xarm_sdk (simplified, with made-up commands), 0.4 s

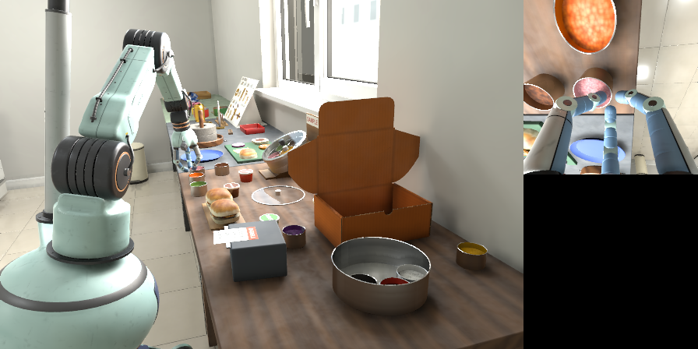R 341 529 39, 12 10 -99, -63 78 0, 16, tips 0 -16 146, 14 8 146, -14 8 147. Base. Camera -127 -826 444, 47 83 -30, 86 -51 -5
arm.set_servo_cartesian([341.1, 528.6, 38.9, -180.0, 9.0, -141.1])
arm.set_gripper_position(97)
arm.move_thumb(0.0, -15.7, 146.3)
arm.move_index(14.0, 8.4, 146.3)
arm.move_middle(-14.3, 8.0, 146.6)
base.move(0.0, 0.0, 0.0)

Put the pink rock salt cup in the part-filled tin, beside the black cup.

arm.set_servo_cartesian([340.9, 528.2, 38.1, -180.0, 9.0, -141.1])
arm.set_gripper_position(44)
arm.move_thumb(0.0, -11.6, 146.2)
arm.move_index(10.0, 6.4, 146.3)
arm.move_middle(-10.3, 6.0, 146.6)
